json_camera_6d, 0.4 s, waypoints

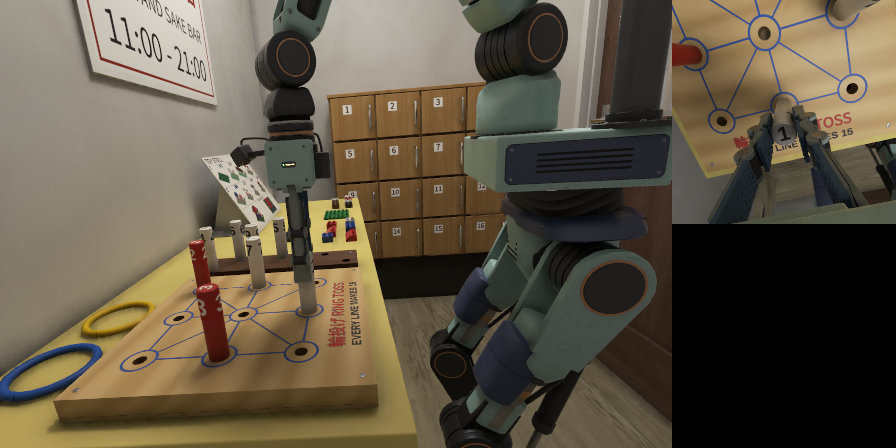R -49 61 506, 7 97 24, 2 -24 97, 25. Base. Camera 255, -8 -97 -24
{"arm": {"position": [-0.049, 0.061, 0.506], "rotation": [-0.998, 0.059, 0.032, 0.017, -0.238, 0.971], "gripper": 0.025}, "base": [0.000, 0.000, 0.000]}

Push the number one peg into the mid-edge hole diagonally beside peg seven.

{"arm": {"position": [-0.049, 0.061, 0.507], "rotation": [-0.997, 0.061, 0.037, 0.021, -0.242, 0.970], "gripper": 0.055}, "base": [0.000, 0.000, 0.000]}
